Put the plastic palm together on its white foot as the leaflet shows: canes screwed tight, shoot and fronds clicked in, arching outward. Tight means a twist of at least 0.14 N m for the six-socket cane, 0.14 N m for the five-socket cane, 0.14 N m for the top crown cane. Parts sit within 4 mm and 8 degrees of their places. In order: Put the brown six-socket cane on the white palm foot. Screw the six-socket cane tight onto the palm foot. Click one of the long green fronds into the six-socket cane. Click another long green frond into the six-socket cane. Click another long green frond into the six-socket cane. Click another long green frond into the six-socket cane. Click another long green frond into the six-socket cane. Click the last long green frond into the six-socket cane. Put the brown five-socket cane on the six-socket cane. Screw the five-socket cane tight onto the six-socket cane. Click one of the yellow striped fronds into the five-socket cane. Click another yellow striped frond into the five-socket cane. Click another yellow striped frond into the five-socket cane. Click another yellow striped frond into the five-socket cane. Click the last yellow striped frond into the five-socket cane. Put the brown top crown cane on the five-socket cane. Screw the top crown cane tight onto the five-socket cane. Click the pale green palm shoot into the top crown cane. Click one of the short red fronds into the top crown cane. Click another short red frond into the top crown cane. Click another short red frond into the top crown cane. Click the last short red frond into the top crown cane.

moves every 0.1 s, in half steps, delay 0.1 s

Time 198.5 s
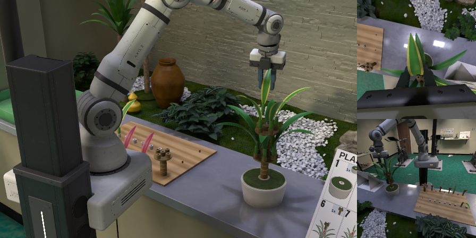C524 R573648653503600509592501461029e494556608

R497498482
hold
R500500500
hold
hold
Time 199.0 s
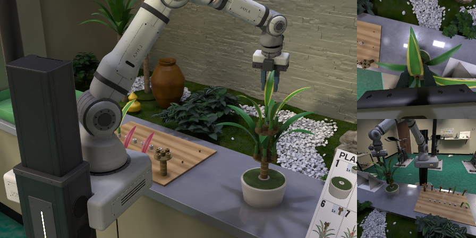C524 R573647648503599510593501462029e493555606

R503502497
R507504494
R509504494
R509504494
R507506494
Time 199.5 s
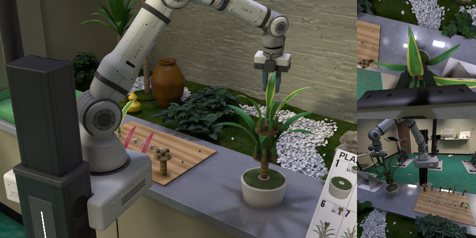C524 R575648647503599510593501462029e494555605

R505506495499502498500
R503506495
R501504498
R501508498
R500510500
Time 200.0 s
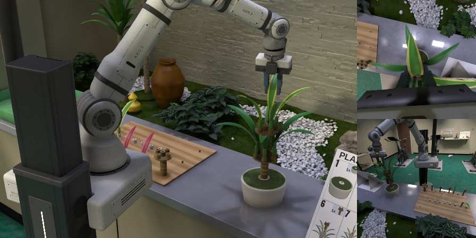C524 R576650646504599510592500461029e495556605

R500512500
R500510500
R500512500
R500510500
R500510500
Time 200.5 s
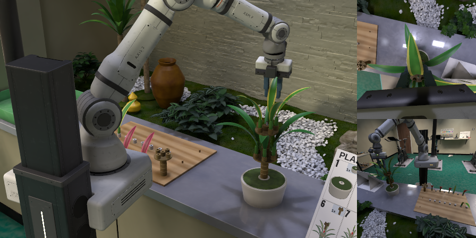C524 R576653646504599510592500461029e496557606

R500510500
R500512500
R499514498
R499518498
R499524498
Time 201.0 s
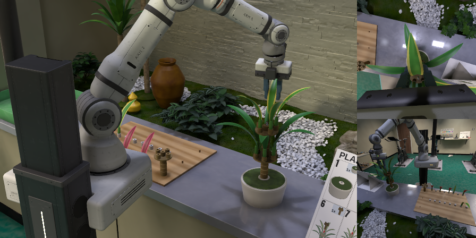C524 R576654646504599510592500461029e497557606

R499528498
R502500499500500500500
R501500498498500501500
hold
hold
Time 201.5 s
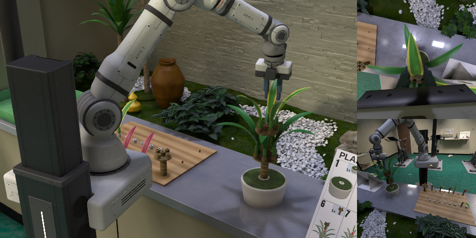C524 R576654646505599510592500461029e496557606

hold
hold
R499496498498498501500
R499492498
R499492498
hold
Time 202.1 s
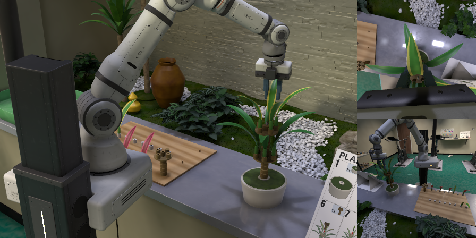C524 R576654646504599509592500461029e496557606

R499492498500500500500
hold
hold
R500496500
R499500498
hold
hold
R499502498500500500517
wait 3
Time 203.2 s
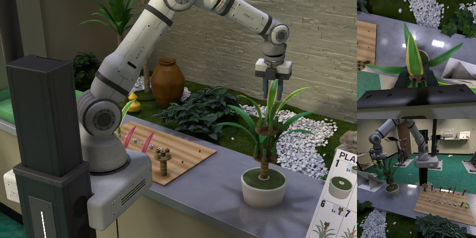C524 R576654646504599509592500461039e496557606

hold
hold
R500490500
R500472500
R500442500
R501412502
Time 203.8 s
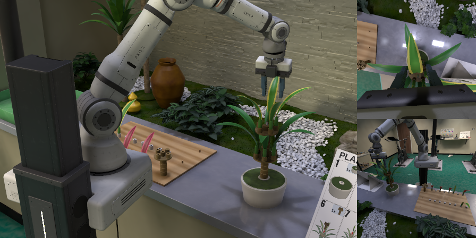C524 R576651646504599509592500461046e496557606

R492396508500500500493
R478394518500502500500
R455412535499504502500
R434436555
R416466572498504501500
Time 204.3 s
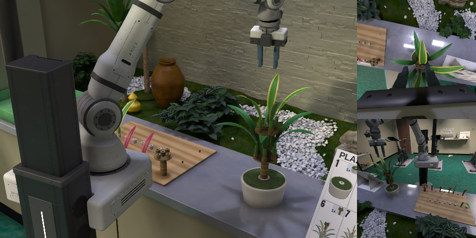C524 R569626651504600509591500460039e487551604

R402490582498504501500
R396510585498504501500
R397524587499506502500
R398534585499506502500
R400540582499506502500
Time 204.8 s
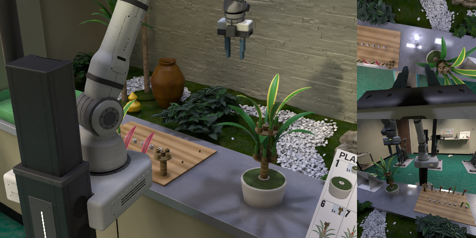C524 R544627673504600507590500456039e474546609

R400546582499506502500
R402550582499506502500
R404552581500506500500
R403554579500506500500
R403558579499506502500
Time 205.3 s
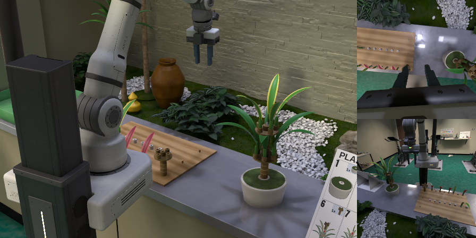C524 R518639695504600505587499451039e467547619

R405560579499506502500
R407562578499506502500
R406562577499506502500
R406562577499506502500
R407564578501506502500
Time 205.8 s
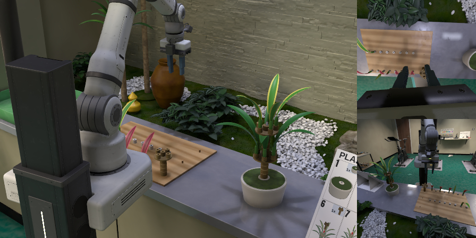C524 R492656715502600502584499446039e462555635

R406566577501506502500
R408568576501506502500
R409568578498506501500
R411568577498504501500
R410570575501504502500
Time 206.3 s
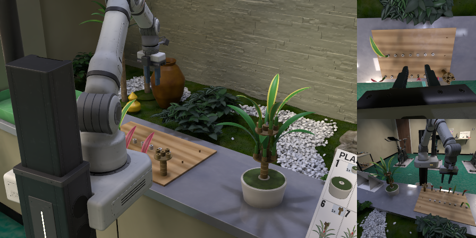C524 R468673736502600501581499441039e454568653

R410570574501504502500
R412568573501506502500
R416568572
R426562563501504502500
R438552554
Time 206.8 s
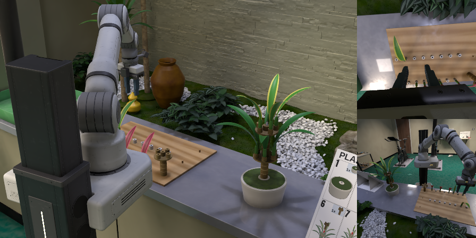C524 R445691755501600500578499438039e443591670

R453540541
R468526527
R481514515
R493504506500502500500
hold
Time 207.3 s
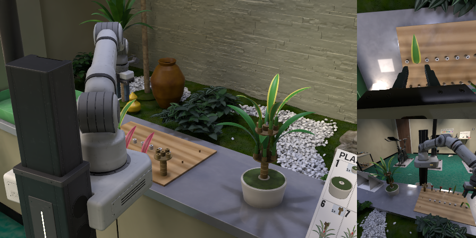C524 R435699763500600500578500437039e437607676

hold
hold
R502512499
R502526499
R502546499
R499556498
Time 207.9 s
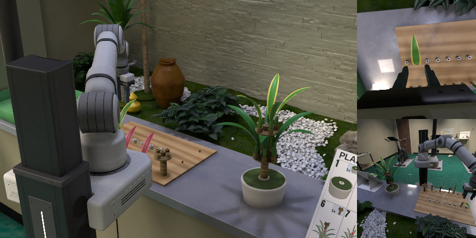C524 R435703763500600500577500437039e437609677

R499560498
R500552500
R500542500
R500534500
R500522500
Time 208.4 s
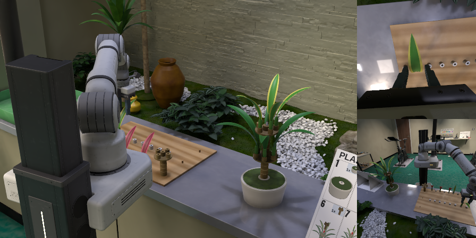C524 R435717763500600500577500437039e437618679

R500514500
R500506500
hold
hold
R500498500502500499461
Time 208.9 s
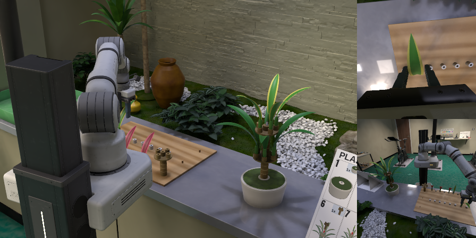C524 R435720763500600500577500437039e437621680

hold
hold
hold
hold
hold
R500482500
